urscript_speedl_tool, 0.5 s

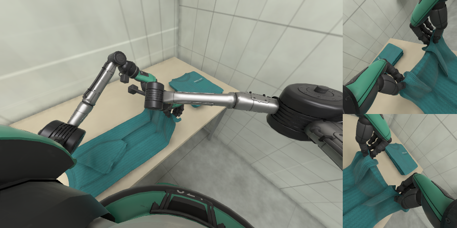R -11 406 327, 0 100 0, 48 0 88, 2, tips 16 36 125, 23 53 126, 3 52 126, -13 49 123, -28 49 109. L -110 407 457, 0 100 0, -96 0 -27, 1, tips 15 -35 125, 22 -50 126, 5 -51 126, -13 -47 122, -28 -49 109. Base. Head 14 49. Camera 1378, -1 78 62, 100 1 0

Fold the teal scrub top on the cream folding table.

speedl(in_tool([-0.001, -0.001, 0.001, -0.01, 0.00, 0.00]), a=5) # right
rq_move(255) # right
set_thumb([0.000, 0.000, 0.000]) # right
set_index([0.000, 0.000, 0.000]) # right
set_middle([0.000, 0.000, 0.000]) # right
set_ring([0.000, 0.000, 0.000]) # right
set_little([0.000, 0.000, 0.000]) # right
speedl(in_tool([0.000, 0.000, 0.000, 0.00, 0.00, 0.00]), a=5) # left
rq_move(255) # left
set_thumb([0.000, 0.000, 0.000]) # left
set_index([0.000, 0.000, 0.000]) # left
set_middle([0.000, 0.000, 0.000]) # left
set_ring([0.000, 0.000, 0.000]) # left
set_little([0.000, 0.000, 0.000]) # left
set_base([-0.092, 0.073, 0.000])
set_head([0.00, 0.00])
